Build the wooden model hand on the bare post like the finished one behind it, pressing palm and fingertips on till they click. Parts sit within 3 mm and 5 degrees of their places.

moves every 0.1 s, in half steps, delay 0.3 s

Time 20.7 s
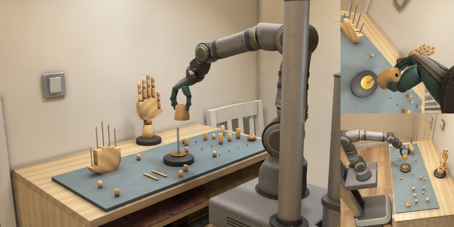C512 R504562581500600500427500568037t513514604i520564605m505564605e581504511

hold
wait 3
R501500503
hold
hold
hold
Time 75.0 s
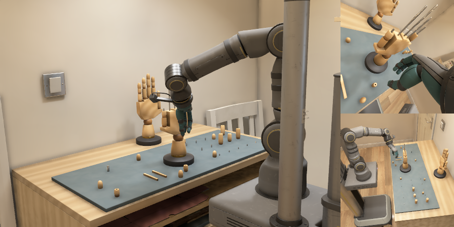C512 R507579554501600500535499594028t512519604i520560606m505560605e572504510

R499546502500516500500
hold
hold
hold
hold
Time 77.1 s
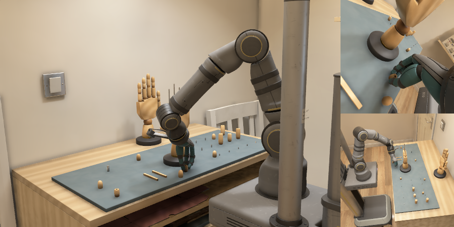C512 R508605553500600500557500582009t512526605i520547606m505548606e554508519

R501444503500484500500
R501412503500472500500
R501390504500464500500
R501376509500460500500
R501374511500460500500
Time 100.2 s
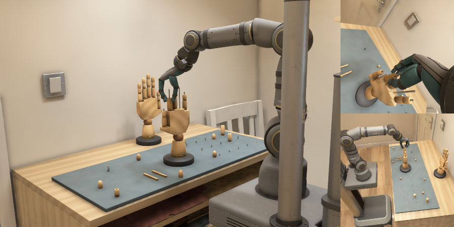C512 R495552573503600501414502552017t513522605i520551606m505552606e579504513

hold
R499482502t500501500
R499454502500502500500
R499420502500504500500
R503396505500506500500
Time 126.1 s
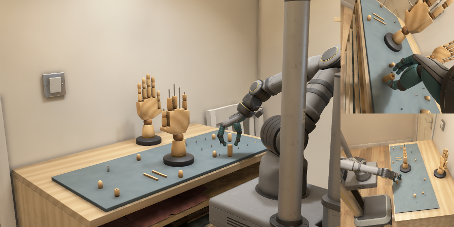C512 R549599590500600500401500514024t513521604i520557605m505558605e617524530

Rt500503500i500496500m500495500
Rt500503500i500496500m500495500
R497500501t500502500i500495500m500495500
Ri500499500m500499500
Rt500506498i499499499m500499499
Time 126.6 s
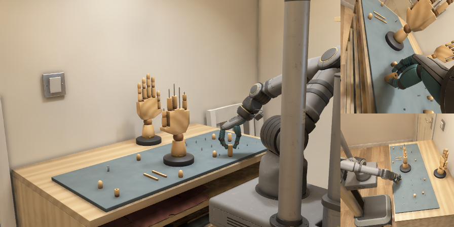C512 R549600589500600500401500514015t513525604i520553605m505552605e617524530

Rt501511497i499498499m500498498
Rt501511497i499496499m500496498
Ri499494498m500495498
R497480501500502500500
R496454501500504500500
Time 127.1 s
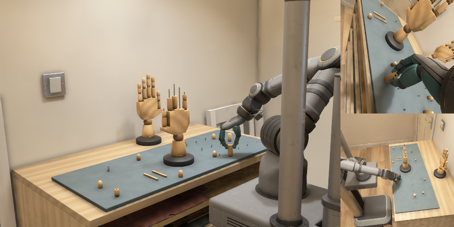C512 R549600589500600500401500514012t513526604i520552605m505550605e617524530

R484422499500510500500t500510497
R468400495499518502500
R454388493499526502500
R446384490499528502500
R441384488500530500500
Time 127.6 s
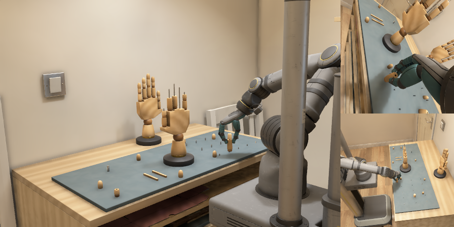C512 R548593589500600500401500516011t513526604i520551605m506550605e616521527

R441386488500530500500
R441386488499530502500
R441386488499530502500
R440386490499528502500
R440386490500528500500
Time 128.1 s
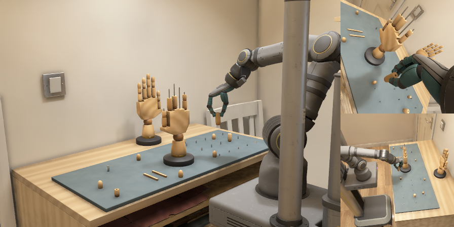C512 R536567587500600500407500537011t513526604i520551605m506550605e606512516

R442386491499530502500
R440388490499530502500
R429408487499530502500
R410436485500530500500
R415478484500526500500
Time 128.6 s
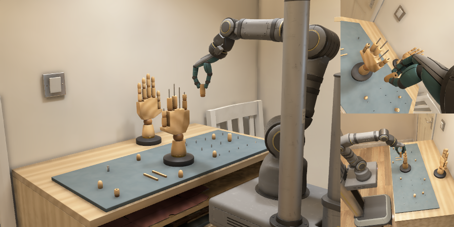C512 R523541584500600500418500558011t513526604i520551605m506550605e595507512

R436512489500518500500
R468524495
R487516500
hold
hold
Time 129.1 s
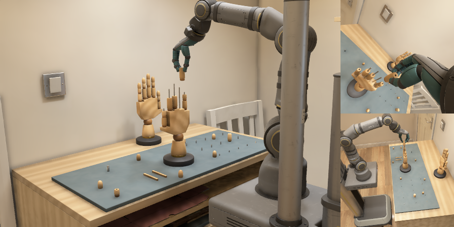C512 R506529581500600500433500574011t513526604i520551605m506550605e581505513

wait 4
R501498503
hold
hold
hold
R499510502503500503500t502510497m499495498
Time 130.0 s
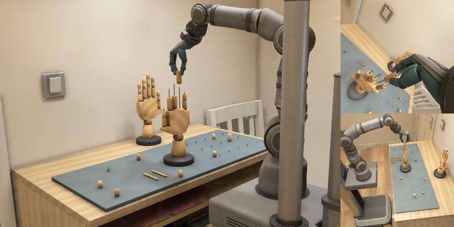C512 R504531581499600500433499574011t513526604i520551605m506550605e581504513

R499518502504500506500
R500524500
R500526500
R499538502
R499554502t500506498i500496499m500498499
R501568503
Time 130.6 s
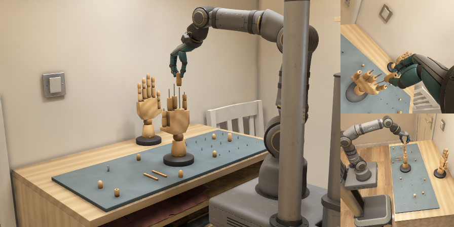C512 R504533581497600502433496574011t514526604i520551605m505549605e583505512

R502574501t500505499i500497499
R501566503t500502500i499499500m500499500
R499550502t500499500i499500500m500501500
R499528502i499502500
R500512500t500499500i500502500m500502500
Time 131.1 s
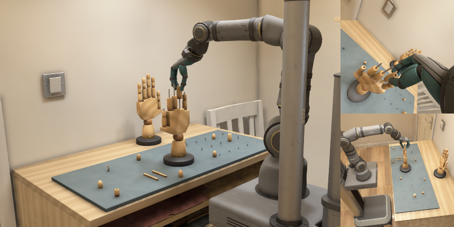C512 R504546581497600502433496574012t514526604i520551605m505550605e585505511

Rt500498500i500503500m500503500
R499500502t500494500i500506500m500507500
Rt500493500i500507500m500509500
Rt499495500
hold
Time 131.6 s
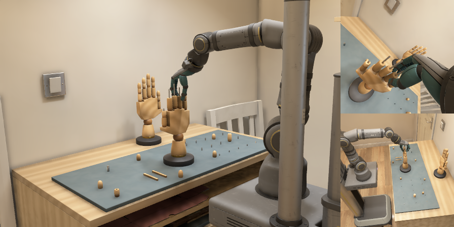C512 R504553581497600502433496574016t514524604i520554605m505552605e585505511

hold
R499472502t500501500i500499500m500499500e506500506
R499444502500498500500t500501500
R501410503
R501396509501496498500
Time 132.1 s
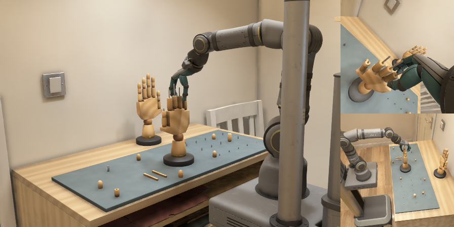C512 R504553581497600502433496574030t513518604i520561605m505561605e585505511

R503408541501494498500
R504438577498490499500
R506478608498488499500
R505510616500488500500
R507548606501488498500
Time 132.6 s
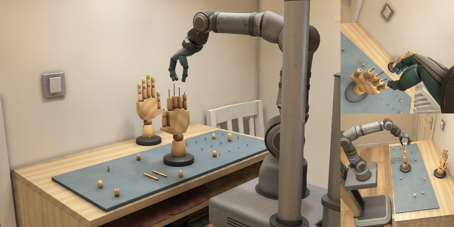C512 R504534583497600502432496573028t513519604i520559605m505560605e582505513

R506578589501488498500
R505598573500488500500
R506608565500490500500
R505610561500490500500
R503612560500490500500
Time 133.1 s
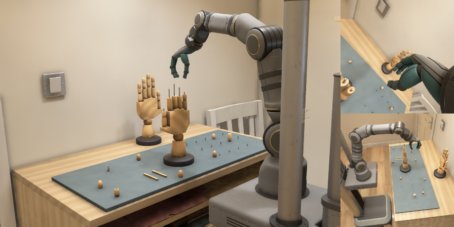C512 R505538606499600501425499566028t513519604i520559605m505560605e562506522

R503610560500488500500
R505610561501488498500
R506610559501490498500
R504610556500490500500
R504610550500490500500
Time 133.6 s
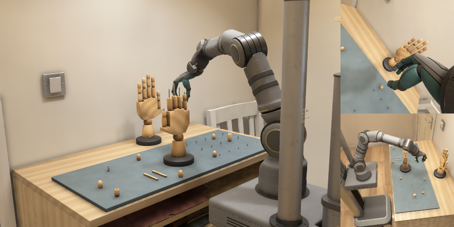C512 R506566621499600500419499558028t513519604i520559605m505560605e551514535

R503604541502490501500e482548553
R502590524502492501500
R501568511500494500500
R501540504
hold
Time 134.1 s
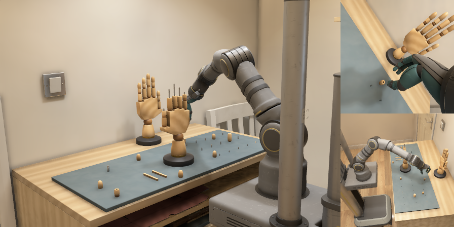C512 R507589632500600500415500552028t513519604i520559605m505560605e548523547

hold
hold
hold
hold
R501498498
hold
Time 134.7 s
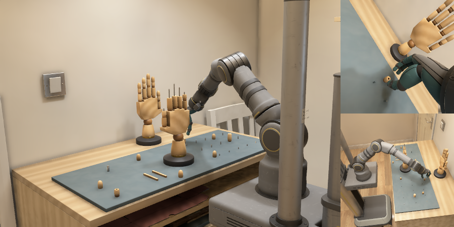C512 R507598633500600500413500550028t513519604i520559605m505560605e546526551

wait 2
R502514501
R502530501t500502500i500497500m501497500
R503540503t500505500i500495500m501495500
R501536503502500501500i500495500
R502524501t500504500i500494500m500495500
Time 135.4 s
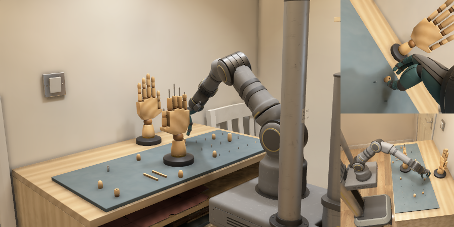C512 R507599633500600500413500550028t513519604i520559605m505560605e546526550

Rt500504500i500494500m500495500
Ri500494500m500495500
Rt500504500i500494500m500495500
Rt499504500i500494500m500495500
Rt500499500i500499499m500495500
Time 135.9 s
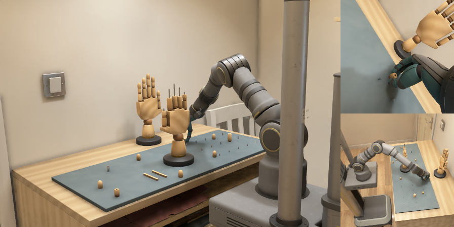C512 R508605633499600501413499550013t513525604i520550606m506551605e546528552

Rt500503499i500497499m500499499
Rt501508497i499496498m499498498
Rt501512497i499495499m499498498
R500494500t501509498
R498470499500502500500
